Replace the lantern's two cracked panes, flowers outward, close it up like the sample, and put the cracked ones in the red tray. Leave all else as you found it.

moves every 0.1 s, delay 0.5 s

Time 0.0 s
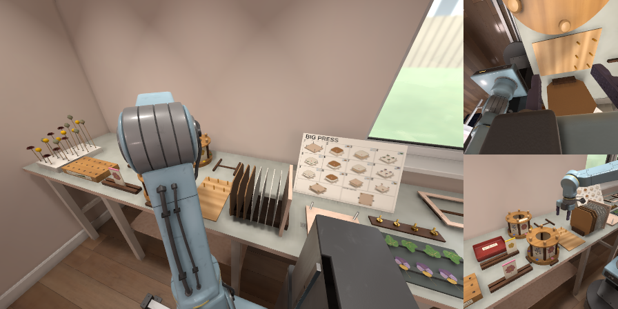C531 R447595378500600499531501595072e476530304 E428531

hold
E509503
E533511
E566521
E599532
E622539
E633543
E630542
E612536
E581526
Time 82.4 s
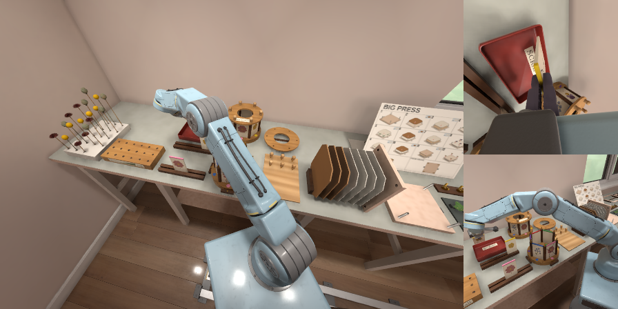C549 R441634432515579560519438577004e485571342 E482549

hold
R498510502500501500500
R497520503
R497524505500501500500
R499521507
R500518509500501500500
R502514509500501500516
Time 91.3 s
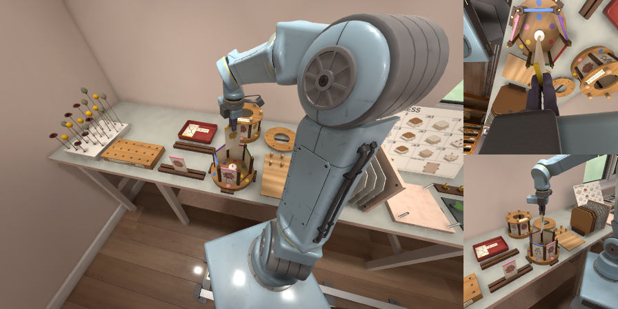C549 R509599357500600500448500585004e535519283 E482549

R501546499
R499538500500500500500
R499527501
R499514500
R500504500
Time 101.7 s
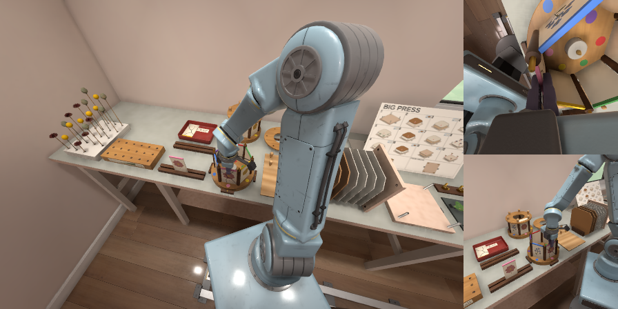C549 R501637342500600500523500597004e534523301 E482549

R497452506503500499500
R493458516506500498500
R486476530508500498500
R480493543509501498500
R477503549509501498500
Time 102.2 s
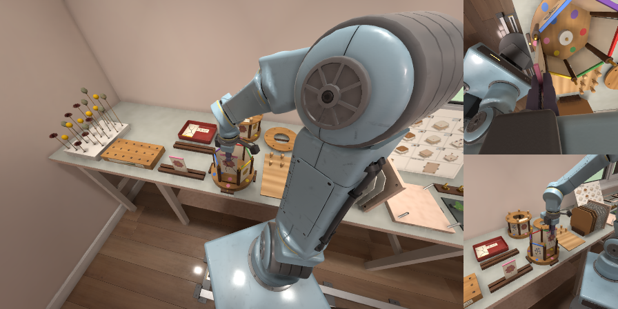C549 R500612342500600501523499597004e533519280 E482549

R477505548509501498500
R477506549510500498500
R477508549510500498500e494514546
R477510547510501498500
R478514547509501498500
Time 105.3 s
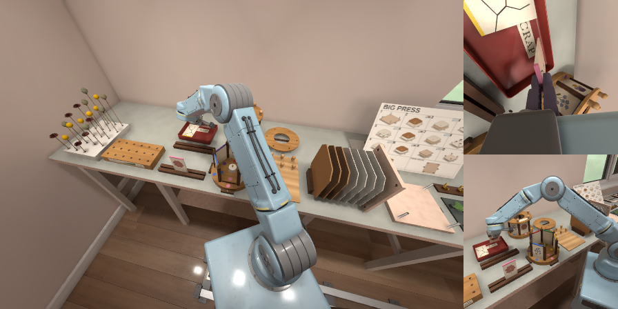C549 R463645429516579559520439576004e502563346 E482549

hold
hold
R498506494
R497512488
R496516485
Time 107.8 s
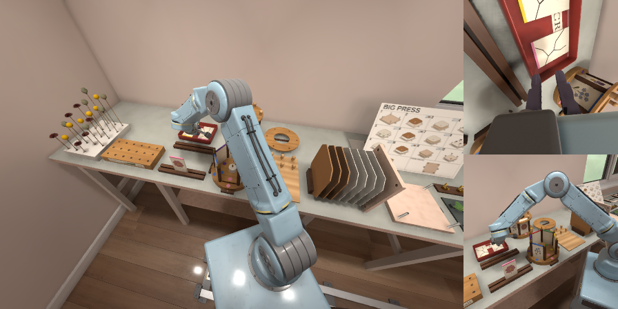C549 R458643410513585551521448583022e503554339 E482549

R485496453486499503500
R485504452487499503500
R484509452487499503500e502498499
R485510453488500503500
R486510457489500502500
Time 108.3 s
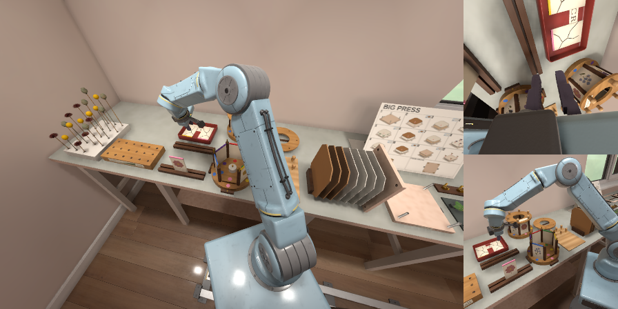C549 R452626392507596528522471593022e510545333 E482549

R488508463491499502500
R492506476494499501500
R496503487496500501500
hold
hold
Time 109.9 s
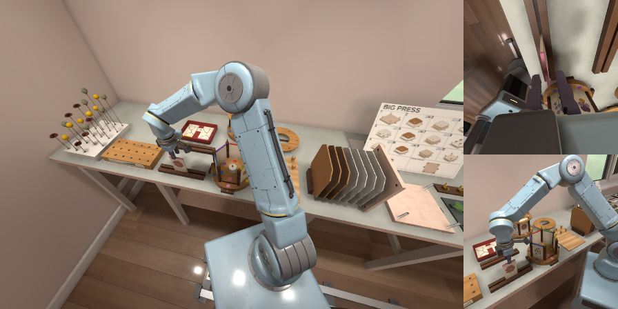C549 R442638359500600500522500597022e508546333 E482549

R500500501500500499478
hold
R500500500
hold
hold
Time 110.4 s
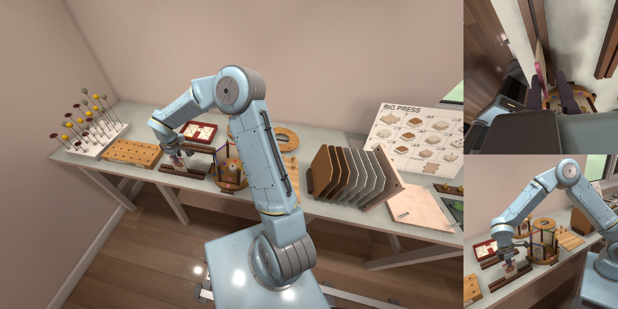C549 R443642360500600500522500597022e507547335 E482549

hold
hold
hold
R500488500
R500475500
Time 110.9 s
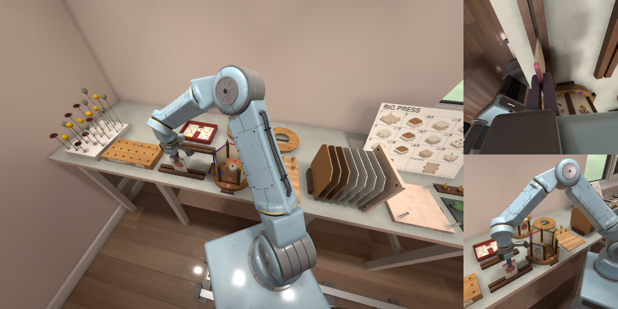C549 R443642360500600500522500597004e507548335 E482549

R500464500
R500458499e511486487
R500452499e511486486
R502449499
R507450497
R514452495
R527463490
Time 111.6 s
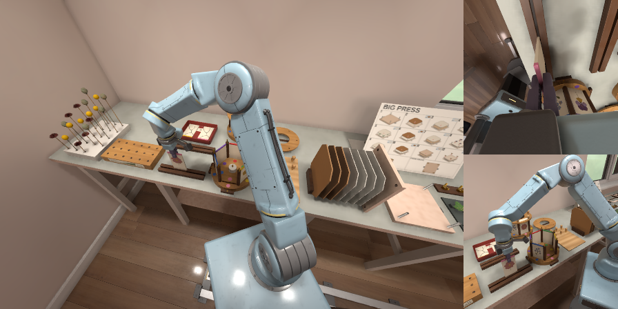C549 R443630360500600500522500597004e510542330 E482549

R538475485
R545487482
R547496482500500500500
R549500481
R549500481
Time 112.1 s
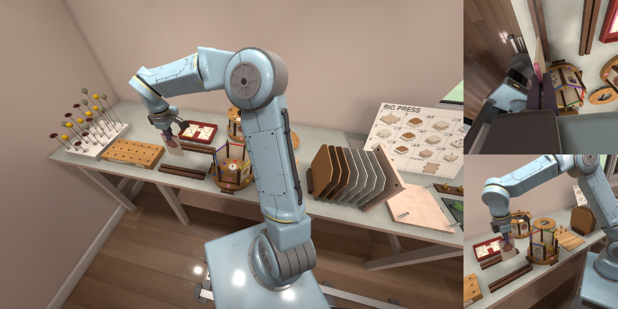C549 R447604359500600500522500597004e518533318 E482549

R549500481
R548501482
R547506482
R543513484
R530528490
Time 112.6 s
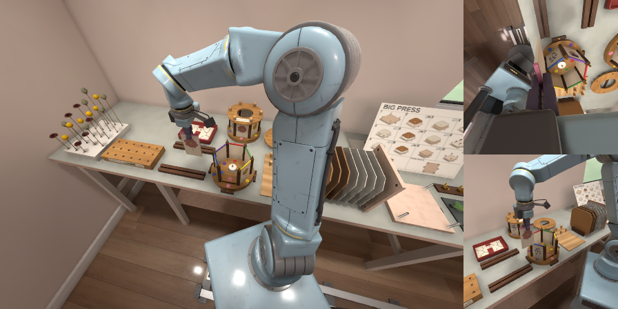C549 R472599349500600500523500597004e531522294 E482549

R516543495
R506550499
R502548500
R500538500
R499528499
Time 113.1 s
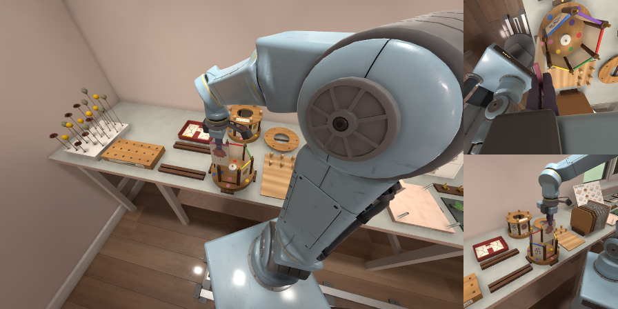C549 R497603339500600500523500597004e532519274 E482549

R500515500
R500504500
hold
hold
hold
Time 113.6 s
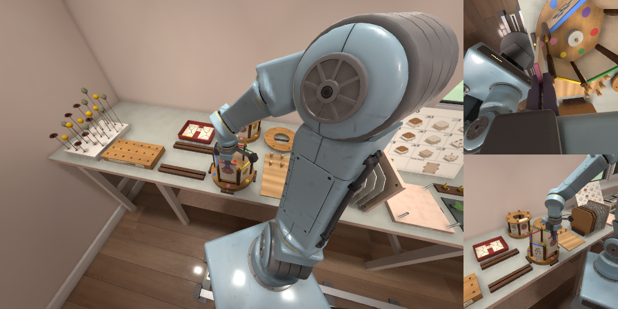C549 R500627338500600499523501597004e534521290 E482549

R501507503500500499500
R502514506e504505521
R502514509
R502510510
R501509507
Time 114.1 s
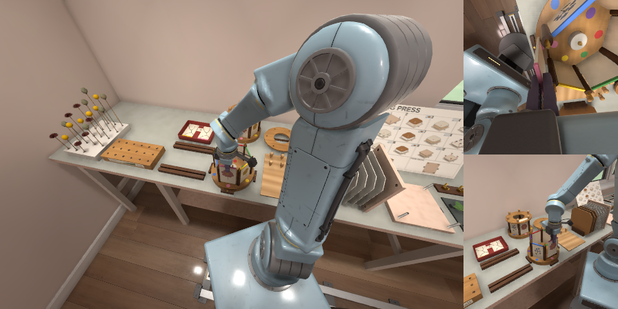C549 R500629338500600500523500597004e534521291 E482549

R501510503
hold
R500502500
hold
hold
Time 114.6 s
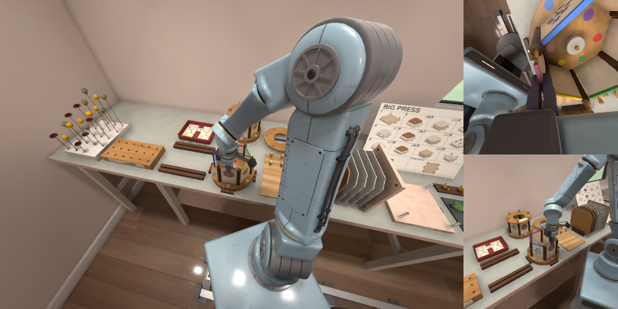C549 R500636342501600500522500597004e536523301 E482549

R500503500501500500500
R500506500
R500505501
R500502501
hold
R500501500501500499500
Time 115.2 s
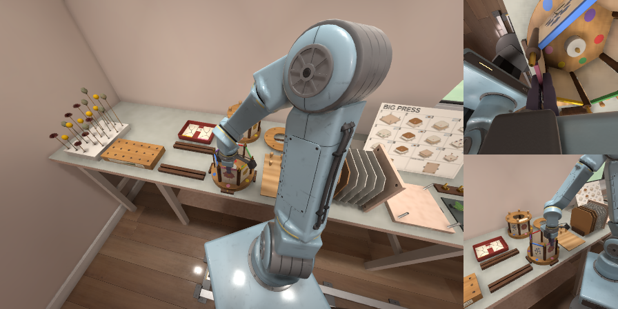C549 R501638342501600500523500597004e536524303 E482549

hold
hold
R500501501500500500506
hold
R500501501501500500510
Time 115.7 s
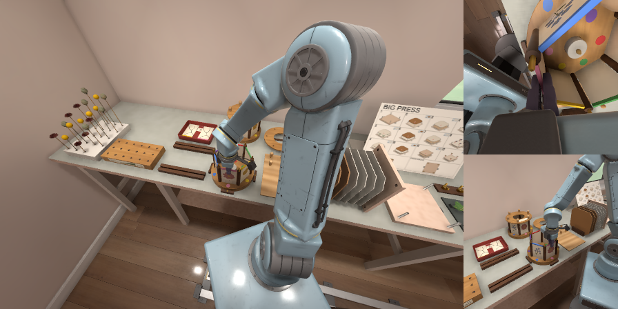C549 R501639342501600500523500597004e535524305 E482549

hold
hold
hold
R500500499
hold
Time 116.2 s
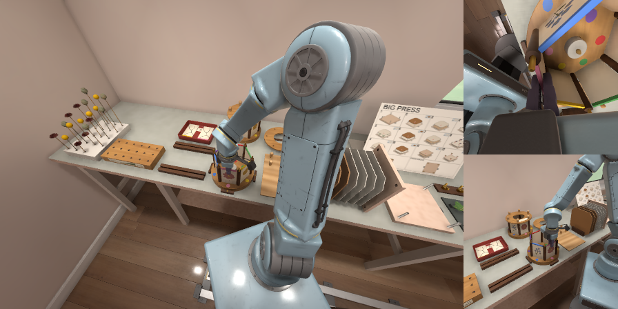C549 R500639342501600500523499597007e535525305 E482549

hold
R500500500500500500494
hold
hold
hold
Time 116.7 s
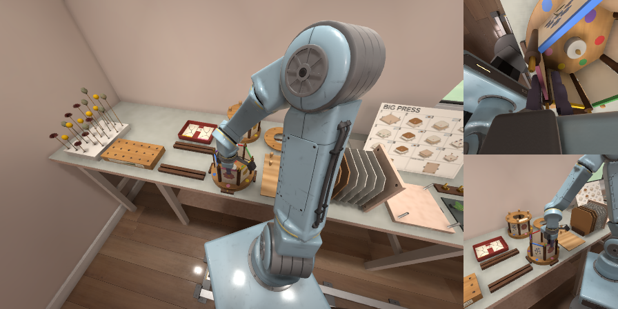C549 R501640342501600501523499597016e535524304 E482549

hold
R500500499500500500506
hold
R500500499500500500507
R500500498
R499500498500500500503
R499500498
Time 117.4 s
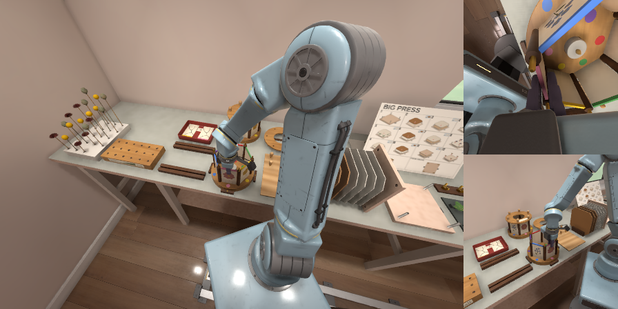C549 R501640342501600501523499597010e535524304 E482549

hold
R500500499
hold
hold
hold
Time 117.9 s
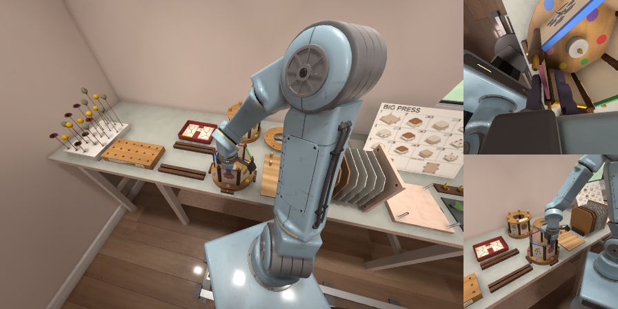C549 R500640341501600501523499597022e535524304 E482549

hold
R501500503
R501500505500500500478
R501500504
hold
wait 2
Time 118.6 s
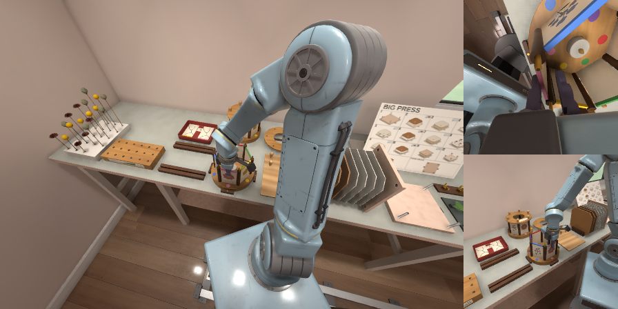C549 R500640341501600501523499597022e535524304 E482549

hold
hold
hold
R500500501500500500506
hold
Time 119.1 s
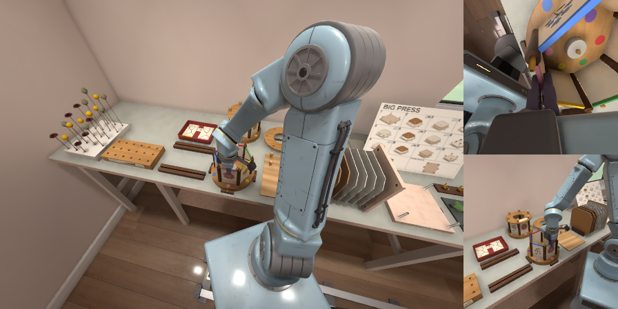C549 R501640342501600501523499597004e535524304 E482549

R500500500501500500510
R500500500
hold
hold
hold
hold
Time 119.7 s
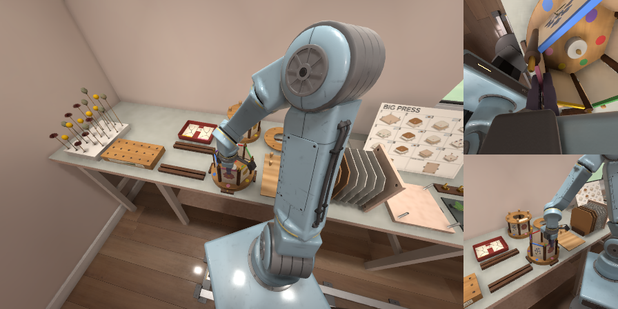C549 R501640342501600500523500597007e535524305 E482549

hold
R500500500500500500494
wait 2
R500500499
hold
R500500499500500500506
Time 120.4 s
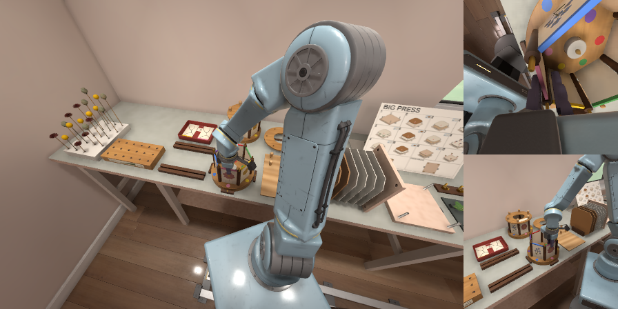C549 R501640342501600501523499597016e535524304 E482549

R499500499
R499500499500500500506
R500500498
R500500498500500500503
R499500498
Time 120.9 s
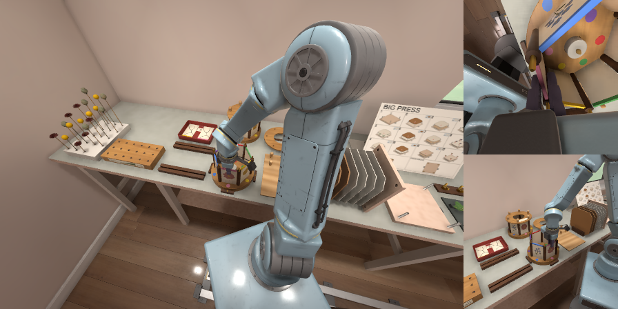C549 R501640342501600501523499597010e535524304 E482549

hold
R500500499
hold
hold
hold
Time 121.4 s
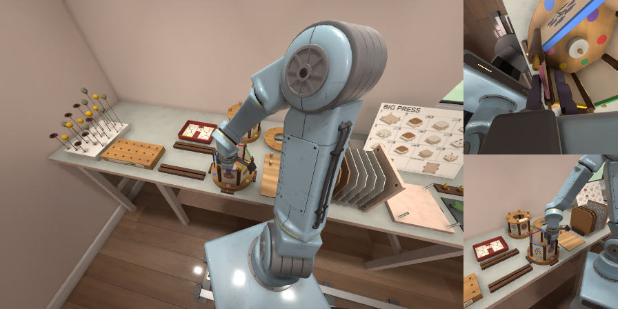C549 R500640341501600501523499597022e535524304 E482549

hold
R500488499
R500475499
R502465499
R506460504499500500506
R519469513
R533483524500500500511
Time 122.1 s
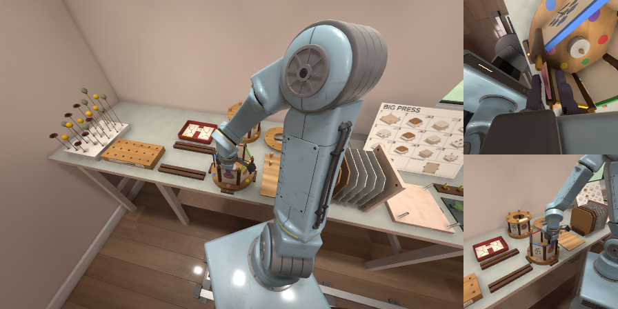C549 R500639340501600501523499597022e535523301 E482549

R540494530
R543498531500500499506
R543500531
R542501530500500500506
R542500530
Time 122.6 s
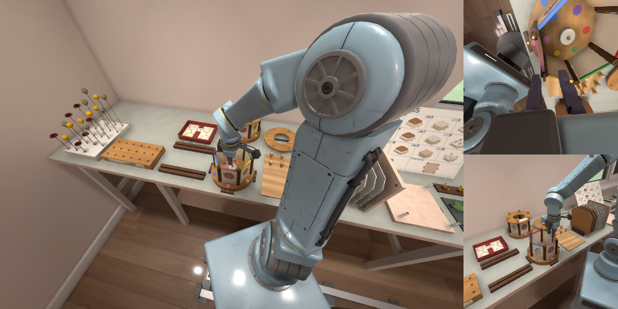C549 R506622344501600501523499597030e536520287 E482549

R542500530500500500506
R542500530e523509521
R541501530500500500506
R541504530
R541508531500500499508
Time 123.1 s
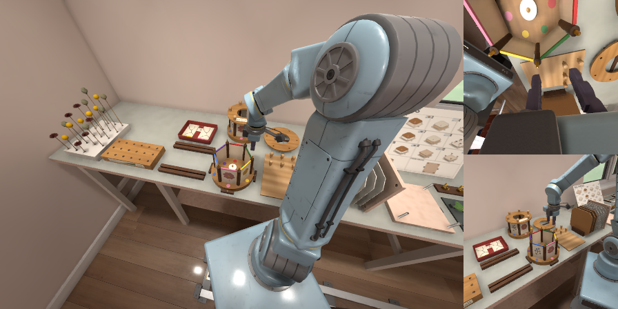C549 R529621361501600501523499597045e544522297 E482549

R539516529
R536523527
R529533524
R522541519
R514546514500501500500
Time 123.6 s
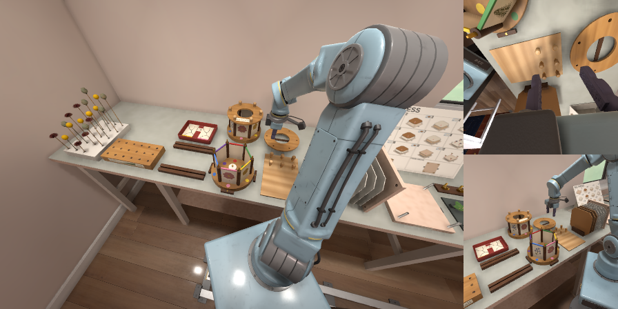C549 R552622377500600500523500597059e557528309 E482549

R508545510
R503537506501500500500
R501527503
R500515501
hold
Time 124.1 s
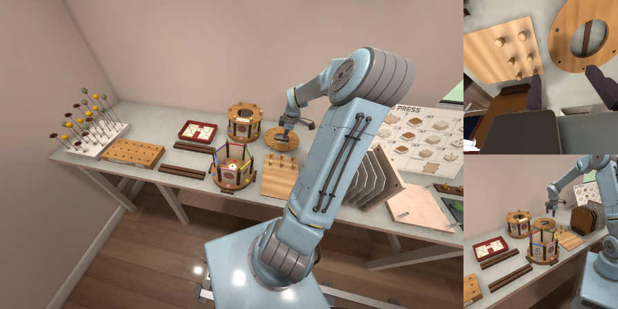C549 R568639390501600500523500597064e568541326 E482549

hold
hold
hold
R500508499
R500516499
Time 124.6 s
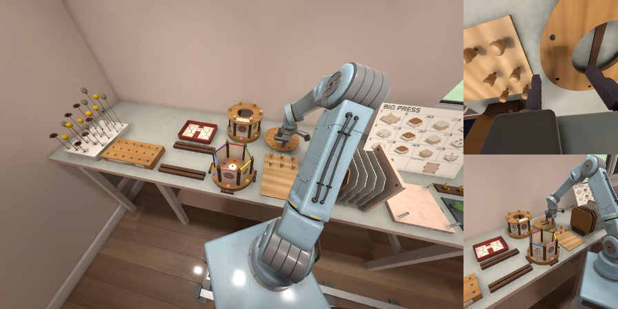C549 R570654392500600500523500597064e570547332 E482549

R500520500499500501500
R500517501
R500516501
R500512502
R500507501
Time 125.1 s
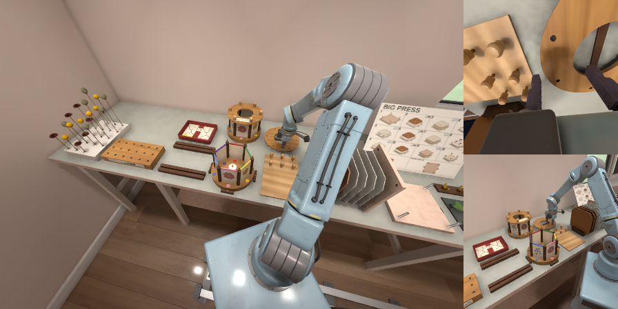C549 R569657392501600500523500597064e571548334 E482549

hold
hold
R500500500500499500460
R500500500500499500460
R500500500500500500460
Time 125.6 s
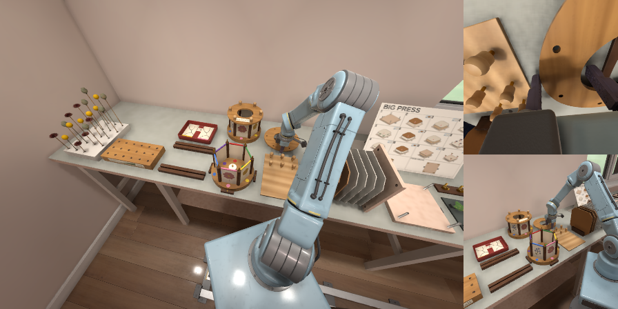C549 R570665393500600499523501597064e572553338 E482549

R500500500500501500460
R500500500500500500490
R501500500500500500490
R500500500500500500490
R500500500
hold
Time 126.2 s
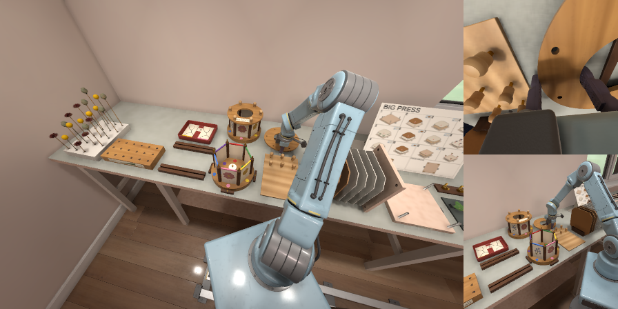C549 R569665393500600500523501597054e572553338 E482549

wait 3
R500488500
R500475500
R500463500
R500454499
R499450494
R497450488
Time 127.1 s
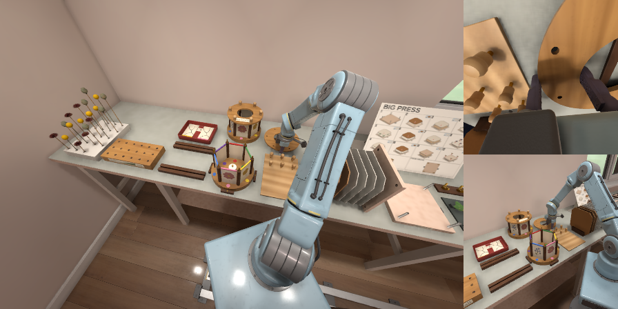C549 R570664393500600499523501597053e572553338 E482549

R495455479
R494461470
R492469461
R490478456
R489485453
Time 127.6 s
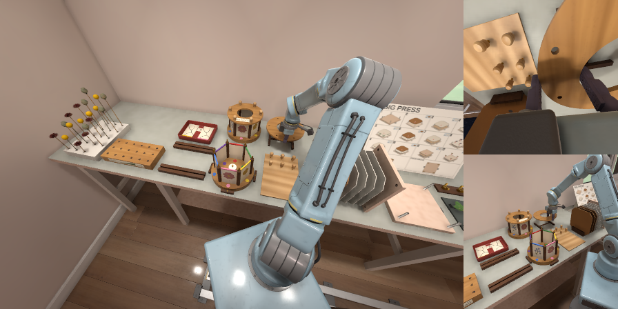C549 R569639390500600500523501597053e568539324 E482549

R487490451
R482494452
R476495455
R468496461
R461497467
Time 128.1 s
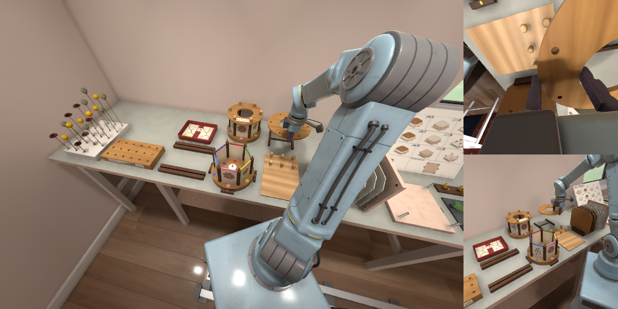C549 R564623369500600500523500597053e558526302 E482549

R455499475
R452500482
R451501488
R450502491
R448503493
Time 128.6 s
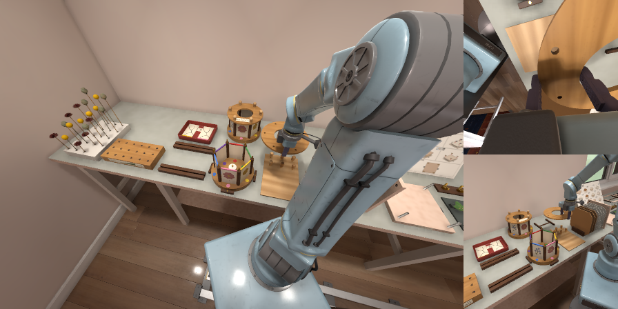C549 R549621347500600499523501597053e541519283 E482549

R448503493
R451502493
R453502494
R462501495501500501500
R472501496
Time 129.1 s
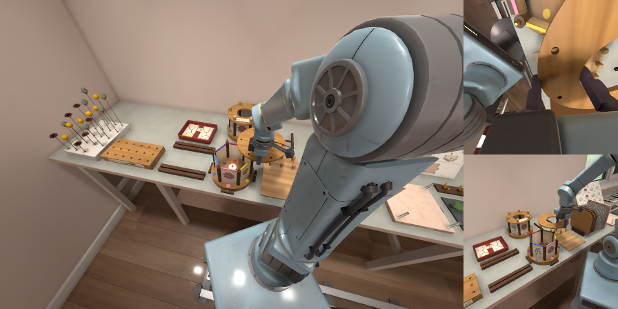C549 R522622340500600499523501597053e534519278 E482549

R486500498
R495500500
hold
hold
hold
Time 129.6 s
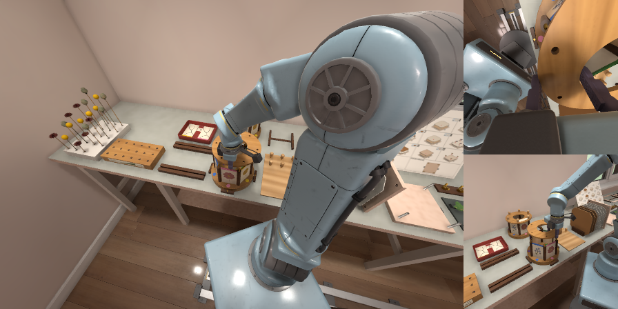C549 R500623336500600500523500597053e534519283 E482549

hold
R501508501e507502512
R501516502e509503522
R501517502
R499514500
R500512500
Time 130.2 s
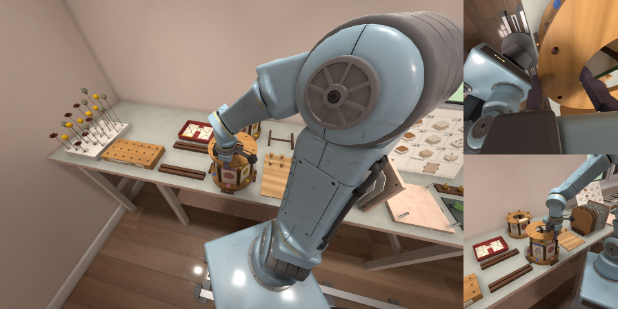C549 R499623336500600500523500597053e534520284 E482549

R500511500
R500511500
R500511500
R501507500
R500502500
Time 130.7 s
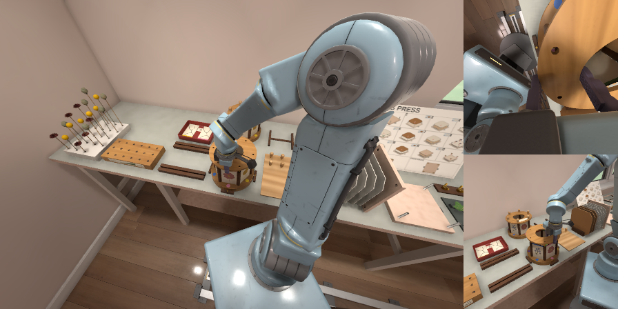C549 R499630337500600500523500597053e537521293 E482549

hold
hold
R500501500500500500511
hold
hold
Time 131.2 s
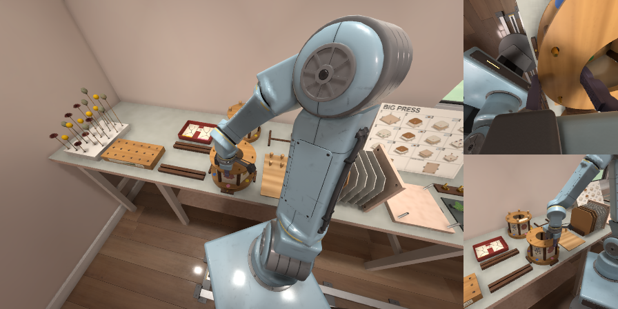C549 R499635337500600500523500597053e538523299 E482549

hold
hold
hold
hold
hold
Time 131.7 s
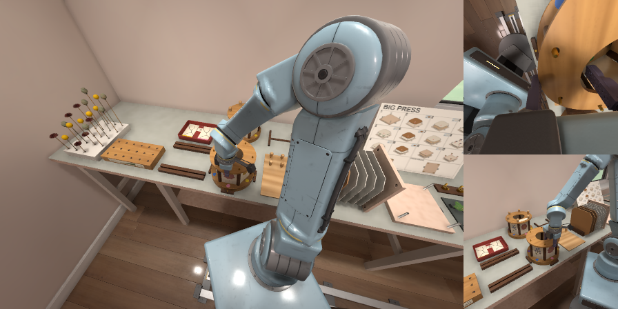C549 R499635337500600500523500597065e538523299 E482549

hold
R500488499500503500500
R501475499500507500497
R507464504500515500500
R515463513500521500491
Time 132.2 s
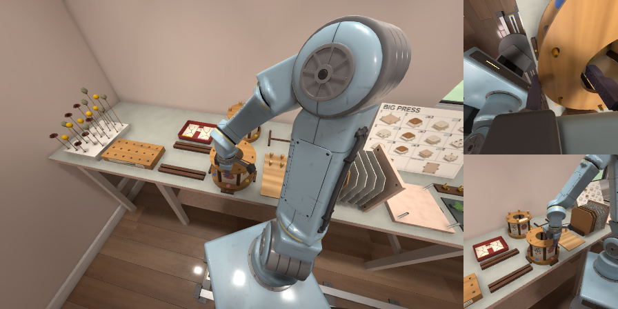C549 R499635337500600500523500597065e538523299 E482549

R526475524500523500500
R536491532499522500485
R542499537499521500500
R542500537500520500493
R540500536500520500500
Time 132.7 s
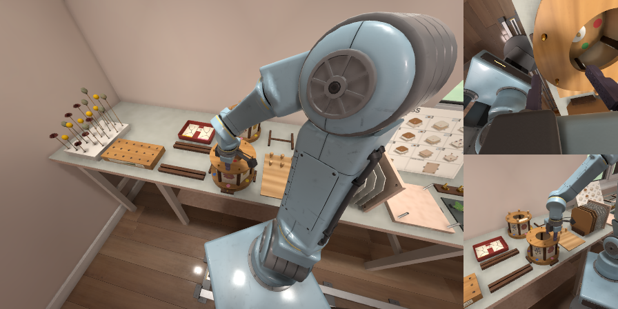C549 R502622339500600501543500590065e535520284 E482549

R540501536500521500493
R541502537500521499500e522509526
R540504536500522499492e523511527
R538511535500524500500
R536519533501526500497
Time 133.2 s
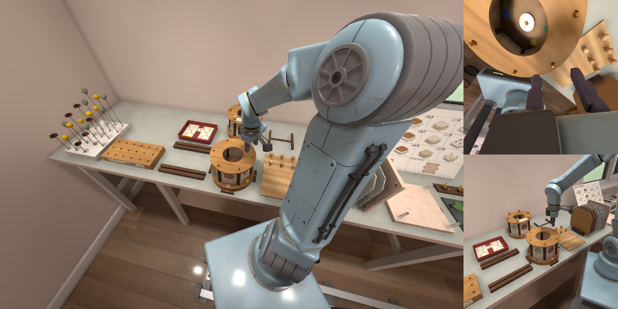C549 R523619358499600500575501567043e543521294 E482549

R530531528501527500500
R522540521500527500500
R513547514500525500500
R507549508500522500500
R502540502500517500500
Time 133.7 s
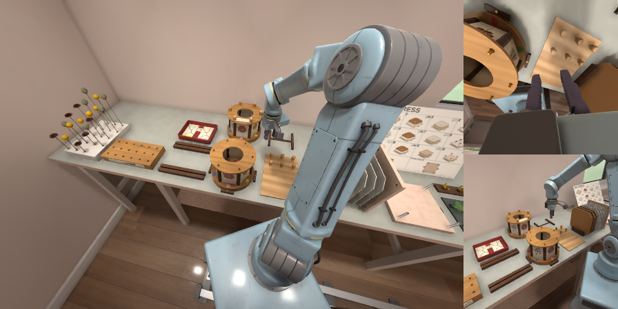C549 R543623375500600499595501532028e553526306 E482549

R500530500501512499500
R499515500501506499500
hold
hold
hold
